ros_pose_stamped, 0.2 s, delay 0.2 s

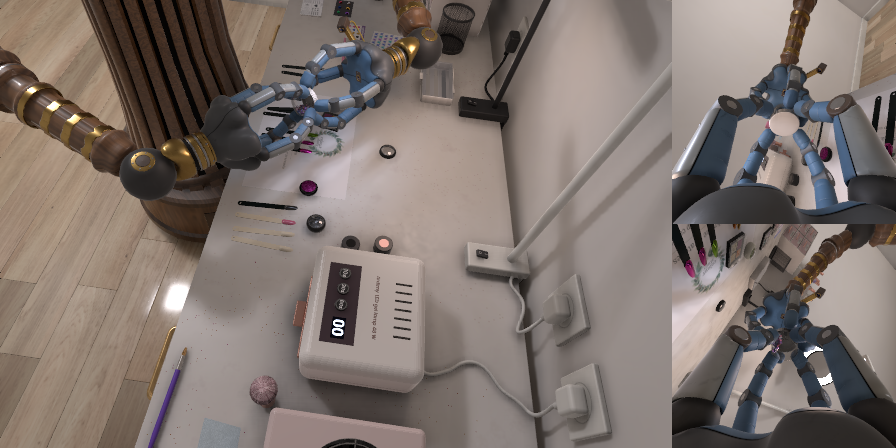R 635 -21 905, 0 100 0, 17 0 98, 32, tips 0 -24 181, 25 0 180, 1 27 182, -26 2 181. L 636 11 906, 0 -100 0, -94 0 -33, 47, tips 0 33 179, 33 -1 178, 0 -34 179, -33 0 178. Camera 1131 -360 1442, -40 38 -84, 61 79 7
right_pose: {position: {x: 0.6348, y: -0.0213, z: 0.9046}, orientation: {x: -0.062, y: -0.704, z: -0.705, w: 0.061}}
right_gripper: {position: 0.0321}
right_thumb: {thumb_x: 0.0000, thumb_y: -0.0242, thumb_z: 0.1810}
right_index: {index_x: 0.0255, index_y: -0.0005, index_z: 0.1804}
right_middle: {middle_x: 0.0013, middle_y: 0.0275, middle_z: 0.1816}
right_ring: {ring_x: -0.0264, ring_y: 0.0023, ring_z: 0.1811}
left_pose: {position: {x: 0.6359, y: 0.0115, z: 0.9062}, orientation: {x: 0.409, y: -0.575, z: 0.577, w: 0.411}}
left_gripper: {position: 0.0473}
left_thumb: {thumb_x: 0.0000, thumb_y: 0.0333, thumb_z: 0.1786}
left_index: {index_x: 0.0335, index_y: -0.0006, index_z: 0.1783}
left_middle: {middle_x: 0.0001, middle_y: -0.0336, middle_z: 0.1789}
left_ring: {ring_x: -0.0334, ring_y: 0.0002, ring_z: 0.1784}

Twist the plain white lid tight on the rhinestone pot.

right_pose: {position: {x: 0.6346, y: -0.0213, z: 0.9053}, orientation: {x: -0.053, y: -0.705, z: -0.706, w: 0.051}}
right_gripper: {position: 0.0165}
right_thumb: {thumb_x: 0.0000, thumb_y: -0.0028, thumb_z: 0.1699}
right_index: {index_x: -0.0006, index_y: -0.0002, index_z: 0.1663}
right_middle: {middle_x: 0.0002, middle_y: -0.0022, middle_z: 0.1655}
right_ring: {ring_x: 0.0023, ring_y: 0.0003, ring_z: 0.1655}
left_pose: {position: {x: 0.6356, y: 0.0115, z: 0.9053}, orientation: {x: 0.417, y: -0.570, z: 0.571, w: 0.418}}
left_gripper: {position: 0.0467}
left_thumb: {thumb_x: 0.0000, thumb_y: 0.0328, thumb_z: 0.1780}
left_index: {index_x: 0.0329, index_y: -0.0006, index_z: 0.1782}
left_middle: {middle_x: 0.0002, middle_y: -0.0334, middle_z: 0.1790}
left_ring: {ring_x: -0.0334, ring_y: -0.0004, ring_z: 0.1784}
